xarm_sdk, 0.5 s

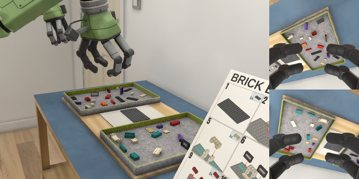R 517 -229 243, 22 10 -97, -42 91 0, 35, tips 18 -26 131, 18 25 130, -18 25 130, -18 -25 130. L 517 230 243, 22 -11 -97, 42 91 0, 35, tips 18 25 131, 18 -25 131, -18 -25 131, -18 25 130. Base. Camera 261 -886 425, 43 85 -31, 90 -44 1
right.set_servo_cartesian([517.1, -229.1, 243.5, -179.9, 14.2, -155.0])
right.set_gripper_position(236)
right.move_thumb(18.4, -25.8, 130.7)
right.move_index(18.4, 25.3, 130.5)
right.move_middle(-18.4, 25.3, 130.5)
right.move_ring(-18.4, -25.3, 130.5)
left.set_servo_cartesian([516.9, 230.0, 243.1, -179.9, 14.4, 155.0])
left.set_gripper_position(233)
left.move_thumb(18.4, 25.4, 130.7)
left.move_index(18.4, -25.2, 130.7)
left.move_middle(-18.4, -25.0, 130.6)
left.move_ring(-18.4, 25.2, 130.3)
base.move(0.0, 0.0, 0.0)

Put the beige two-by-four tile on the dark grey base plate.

right.set_servo_cartesian([522.2, -230.0, 240.8, -180.1, 13.9, -155.0])
right.set_gripper_position(235)
right.move_index(18.4, 25.1, 130.6)
right.move_middle(-18.4, 25.1, 130.6)
right.move_ring(-18.4, -25.1, 130.6)
left.set_servo_cartesian([522.0, 229.8, 240.7, -179.8, 14.1, 155.0])
left.set_gripper_position(232)
left.move_thumb(18.4, 25.8, 130.2)
left.move_index(18.4, -24.9, 130.4)
left.move_middle(-18.4, -25.2, 130.7)
left.move_ring(-18.4, 25.4, 130.4)
base.move(87.6, -13.2, 0.2)
